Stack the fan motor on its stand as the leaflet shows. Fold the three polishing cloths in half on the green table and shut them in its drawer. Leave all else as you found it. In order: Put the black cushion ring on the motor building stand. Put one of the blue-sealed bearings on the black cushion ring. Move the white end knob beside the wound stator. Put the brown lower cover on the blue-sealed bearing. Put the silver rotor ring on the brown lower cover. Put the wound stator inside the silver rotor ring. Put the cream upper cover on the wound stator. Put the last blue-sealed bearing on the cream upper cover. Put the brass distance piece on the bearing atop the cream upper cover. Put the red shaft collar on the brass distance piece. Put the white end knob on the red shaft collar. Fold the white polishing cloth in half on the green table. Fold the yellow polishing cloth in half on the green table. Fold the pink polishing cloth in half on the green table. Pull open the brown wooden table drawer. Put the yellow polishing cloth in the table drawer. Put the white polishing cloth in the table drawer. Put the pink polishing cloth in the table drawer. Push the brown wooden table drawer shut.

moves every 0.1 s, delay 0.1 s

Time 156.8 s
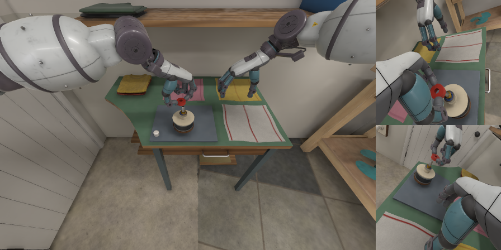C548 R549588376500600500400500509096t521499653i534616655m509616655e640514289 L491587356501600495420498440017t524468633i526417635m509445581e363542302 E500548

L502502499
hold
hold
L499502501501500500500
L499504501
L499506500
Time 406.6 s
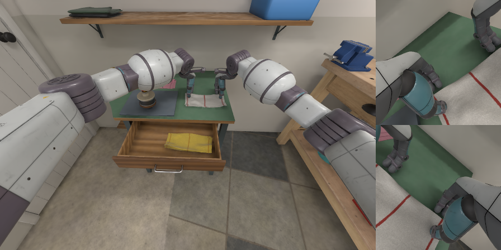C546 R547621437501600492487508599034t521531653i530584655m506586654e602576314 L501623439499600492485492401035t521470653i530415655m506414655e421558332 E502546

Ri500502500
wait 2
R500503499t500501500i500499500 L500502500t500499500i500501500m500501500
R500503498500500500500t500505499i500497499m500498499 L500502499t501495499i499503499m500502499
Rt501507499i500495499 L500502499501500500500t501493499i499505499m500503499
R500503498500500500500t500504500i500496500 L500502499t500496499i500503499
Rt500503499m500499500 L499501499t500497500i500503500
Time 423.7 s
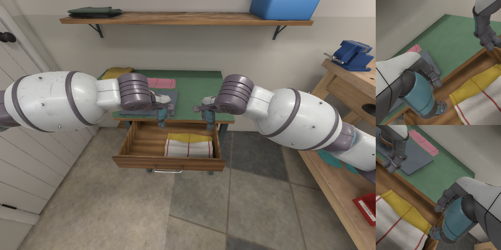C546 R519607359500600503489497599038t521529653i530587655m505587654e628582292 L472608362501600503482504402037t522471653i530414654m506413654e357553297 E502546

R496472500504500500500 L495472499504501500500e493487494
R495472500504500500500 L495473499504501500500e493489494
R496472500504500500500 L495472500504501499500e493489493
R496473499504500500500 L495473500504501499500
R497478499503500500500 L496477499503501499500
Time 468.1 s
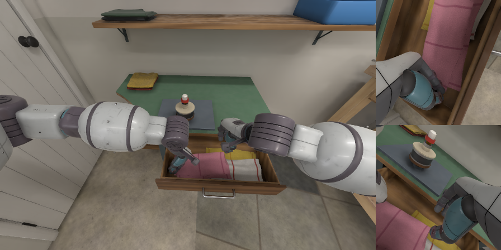C546 R536616337499600509488491599036t521529653i530586655m506586655e648579268 L482645321457584468453449428000t520450652i531435655m506437654e379563313 E502546

L500500500500500500500
L500500500
Lt501498500
L500501500
L500503500
L499505500
L499506501
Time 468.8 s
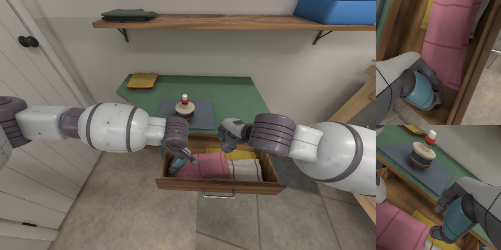C546 R536616337499600509488491599036t521529653i530586655m506586655e648579268 L482646321457584468453449428000t520450652i531436655m506437654e379564313 E502546

L499506501
hold
Lt502490497i499509498m500504499
Lt503482493i499514495m500506497
Lt504478491i498516493m500507496
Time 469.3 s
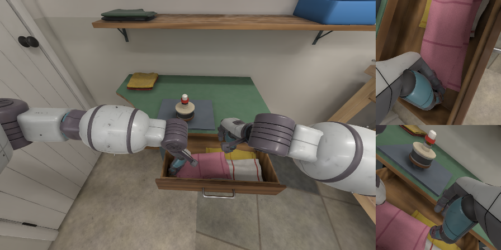C546 R536616337499600509488491599036t521529653i530586655m506586655e648579268 L482648321457584468453449428000t520449652i531437655m506437654e379565313 E502546

Lt504478492
Lt504479492
Lm501505498
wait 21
L500500498
L500500497
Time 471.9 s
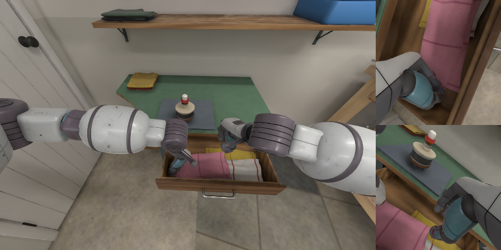C546 R536616337499600509488491599036t521529653i530586655m506586655e648579268 L481648321457584468453449428000t519447652i529437654m506439653e379565313 E502546

L500501496
L500501496
L500500495
L500500496
hold
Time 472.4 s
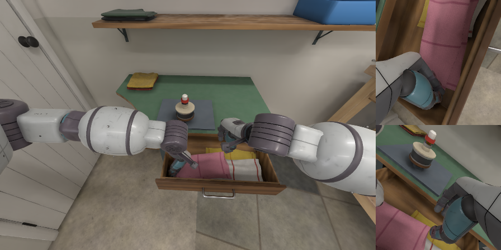C546 R536616337499600509488491599036t521529653i530586655m506586655e648579268 L482648319457584468453449428000t519447652i529437654m506439653e379565313 E502546

hold
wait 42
L500500498
L501500496
L501500496
L501500496
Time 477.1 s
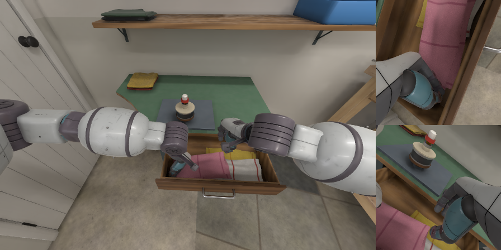C546 R536616337499600509488491599036t521529653i530586655m506586655e648579268 L482648318457584468453449428000t519447652i529437654m506439653e379566312 E502546

hold
hold
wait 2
L500497500
L500493501e500492502
L500489503501499499500
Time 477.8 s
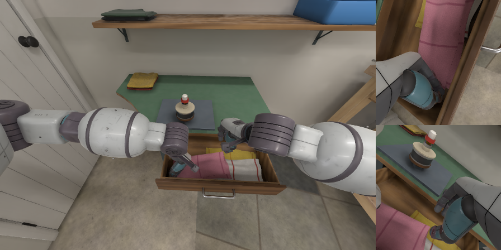C546 R536616337499600509488491599036t521529653i530586655m506586655e648579268 L482648317457584468453449428000t519447652i529437655m506439653e379566313 E502546

L501486504501497497500
L501486505501495495500
L501487507502493493500t504483493i500512494m500503497
L501488508503492493500t503489496i501508497m500501499
L500488508503492493500t502494498i501504498m500499500
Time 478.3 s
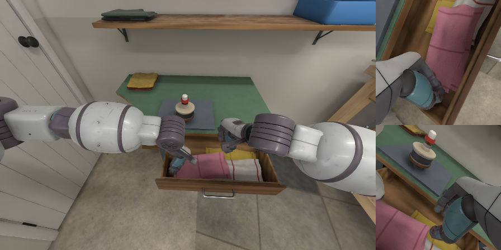C546 R536616337499600509488491599036t521529653i530586655m506586655e648579268 L483642319465588467455453424000t519447652i530437654m506439653e375563311 E502546

L501488507503493493500t501502500i500499500m500498501
L501488507503492493500
L501488508502492493500
L500488508502493493500
L501487508503494495500
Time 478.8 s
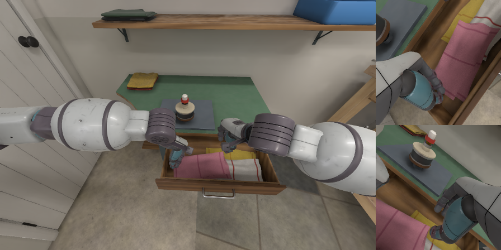C546 R536616337499600509488491599036t521529653i530586655m506586655e648579268 L484635324482593468461463416000t520449652i531435655m505436654e368562306 E502546

L502487508503494498500e497494500
L503486509503495499500i500501500m500501500e501492503
L503486509503495499500e501493503
L502486509503495499500m501501500e500494502
L502486509503495499500t501499500i500502499e502494503
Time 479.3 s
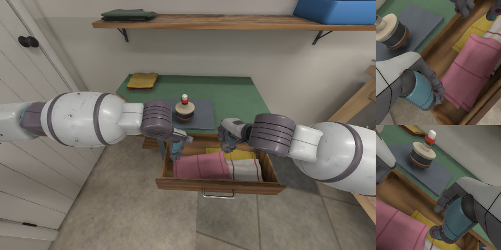C546 R536616337499600509488491599036t521529653i530586655m506586655e648579268 L485628328490595471469470410000t520449652i531435655m505437654e367559305 E502546

L502485509503495499500
L502486508503495499500
L502488507503496500500i499501500
L501492505502497500500
L501496503501498500500
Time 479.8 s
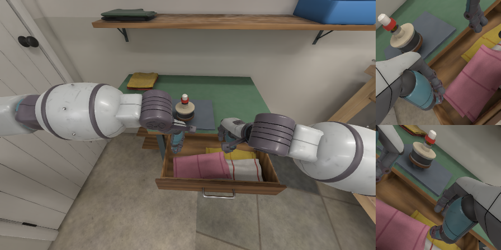C546 R536616337499600509488491599036t521529653i530586655m506586655e648579268 L486621333494597476476475406000t520449652i531436655m506437654e368556306 E502546

hold
hold
hold
B496500500
Li500502499 B486500500
B472500500
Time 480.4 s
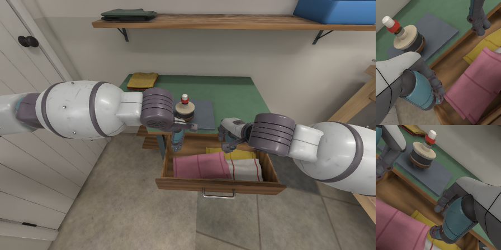C546 R536616337499600509488491599036t521529653i530586655m506586655e648579267 L487620333494597476478476406000t520449652i530436655m506437654e368556306 E502546

B458500500
B447500500
B440500501
B439500501
B443500500
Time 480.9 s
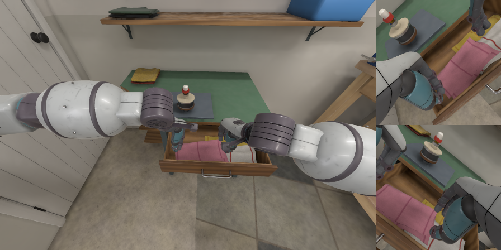C546 R536616337499600509488491599036t521529653i530586655m506586655e648579268 L487620334494597476478476406000t520449652i530436655m506437654e368556307 E502546

B450500500
B461500500
B475500500
B490500500
hold
